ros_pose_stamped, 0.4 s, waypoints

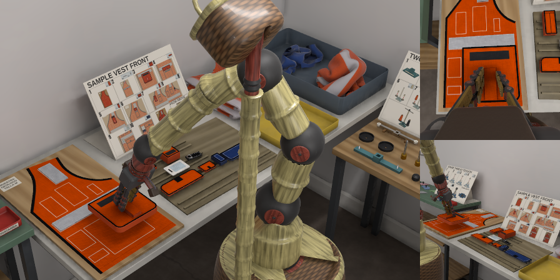R 453 222 117, 42 4 -91, 3 -100 -3, 31. Base. Camera -856 1086 1450, 60 -55 -58, -68 -74 1
pose: {position: {x: 0.4530, y: 0.2220, z: 0.1171}, orientation: {x: -0.977, y: -0.014, z: -0.214, w: 0.018}}
gripper: {position: 0.0308}
base: {forward: 0.0000, left: 0.0000, turn_left: 0.000}

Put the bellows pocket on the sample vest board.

pose: {position: {x: 0.4419, y: 0.2549, z: 0.1068}, orientation: {x: -0.977, y: -0.015, z: -0.214, w: 0.011}}
gripper: {position: 0.0190}
base: {forward: 0.0002, left: 0.0001, turn_left: 0.000}
